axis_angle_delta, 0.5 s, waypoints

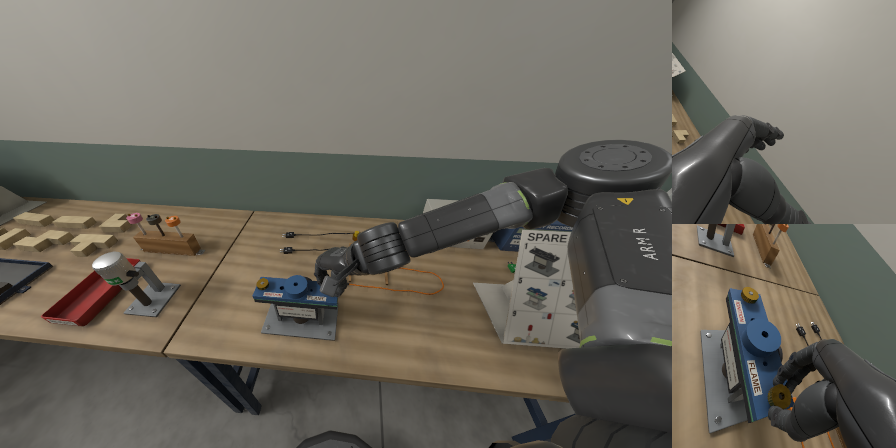R 394 -97 976, -1 2 -100, 88 48 0, 20, tips 14 29 124, 24 65 125, 6 65 125, -10 43 56, -22 42 51. L 332 184 1447, 71 -70 -8, -70 -68 -19, 96, tips 15 12 123, 21 -106 124, 4 -106 125, -13 -107 122, -28 -104 102. Base. Head -15 38. Camera 82 -22 1430, 75 -20 -63, -26 -97 0

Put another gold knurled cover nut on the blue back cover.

right position: 0.0 0.2 0.0; rotation: 0.00 0.00 -1.00 54.6; gripper: 0.6; thumb: 0.3 1.4 -0.4; index: -0.1 -0.6 -0.1; middle: 0.0 -0.6 -0.2; ring: 0.0 0.0 0.0; little: 0.1 -0.1 0.1
left position: 0.0 0.1 0.0; rotation: 0.52 -0.80 0.31 0.1
base: 0.0 0.0 0.0
